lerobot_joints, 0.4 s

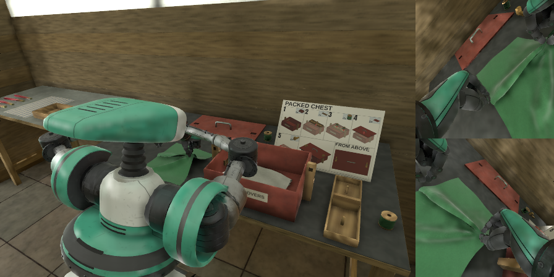R joints 107 -1 -89 79 57 -81 74, 563 157 876, -2 -1 -100, 99 14 -2, 0, tips 16 42 123, 16 59 124, 6 44 65, -10 42 58, -22 41 52. L joints 104 78 -86 103 82 -59 14, 575 355 877, -2 1 -100, -97 22 2, 0, tips 15 -41 124, 17 -53 125, 7 -44 69, -10 -41 61, -22 -40 55. Torso joints 146. Base. Camera -276 -453 1499, 76 46 -47, 49 -87 -6
{"right_j1.pos": 106.9, "right_j2.pos": -0.7, "right_j3.pos": -88.7, "right_j4.pos": 78.6, "right_j5.pos": 57.4, "right_j6.pos": -80.7, "right_j7.pos": 73.5, "right_grip.pos": 0, "right_thumb_x.pos": 15.7, "right_thumb_y.pos": 42.5, "right_thumb_z.pos": 122.8, "right_index_x.pos": 16.0, "right_index_y.pos": 58.6, "right_index_z.pos": 124.1, "right_middle_x.pos": 6.3, "right_middle_y.pos": 44.0, "right_middle_z.pos": 64.9, "right_ring_x.pos": -9.7, "right_ring_y.pos": 42.1, "right_ring_z.pos": 57.7, "right_little_x.pos": -21.6, "right_little_y.pos": 41.3, "right_little_z.pos": 52.3, "left_j1.pos": 104.4, "left_j2.pos": 78.3, "left_j3.pos": -85.8, "left_j4.pos": 103.2, "left_j5.pos": 82.1, "left_j6.pos": -58.9, "left_j7.pos": 14.0, "left_grip.pos": 0, "left_thumb_x.pos": 15.3, "left_thumb_y.pos": -41.5, "left_thumb_z.pos": 123.9, "left_index_x.pos": 17.2, "left_index_y.pos": -52.7, "left_index_z.pos": 125.3, "left_middle_x.pos": 6.7, "left_middle_y.pos": -43.7, "left_middle_z.pos": 68.7, "left_ring_x.pos": -9.8, "left_ring_y.pos": -41.0, "left_ring_z.pos": 61.0, "left_little_x.pos": -21.6, "left_little_y.pos": -40.4, "left_little_z.pos": 55.1, "t1.pos": 146.2, "forward.pos": 0.0, "left.pos": 0.0, "turn_left.pos": 0.0}

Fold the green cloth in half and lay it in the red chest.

{"right_j1.pos": 106.5, "right_j2.pos": -0.7, "right_j3.pos": -89.0, "right_j4.pos": 78.5, "right_j5.pos": 57.0, "right_j6.pos": -80.4, "right_j7.pos": 73.7, "right_grip.pos": 0, "right_thumb_x.pos": 15.8, "right_thumb_y.pos": 43.8, "right_thumb_z.pos": 122.5, "right_index_x.pos": 16.2, "right_index_y.pos": 56.5, "right_index_z.pos": 123.3, "right_middle_x.pos": 6.2, "right_middle_y.pos": 44.4, "right_middle_z.pos": 64.4, "right_ring_x.pos": -9.8, "right_ring_y.pos": 42.5, "right_ring_z.pos": 57.3, "right_little_x.pos": -21.4, "right_little_y.pos": 41.3, "right_little_z.pos": 52.4, "left_j1.pos": 104.0, "left_j2.pos": 77.2, "left_j3.pos": -85.8, "left_j4.pos": 101.7, "left_j5.pos": 82.0, "left_j6.pos": -58.5, "left_j7.pos": 13.7, "left_grip.pos": 0, "left_thumb_x.pos": 15.2, "left_thumb_y.pos": -44.4, "left_thumb_z.pos": 123.1, "left_index_x.pos": 17.6, "left_index_y.pos": -49.6, "left_index_z.pos": 124.8, "left_middle_x.pos": 6.7, "left_middle_y.pos": -43.7, "left_middle_z.pos": 68.9, "left_ring_x.pos": -9.9, "left_ring_y.pos": -41.0, "left_ring_z.pos": 61.3, "left_little_x.pos": -21.2, "left_little_y.pos": -40.4, "left_little_z.pos": 55.0, "t1.pos": 146.2, "forward.pos": 0.0, "left.pos": 0.2, "turn_left.pos": 0.0}
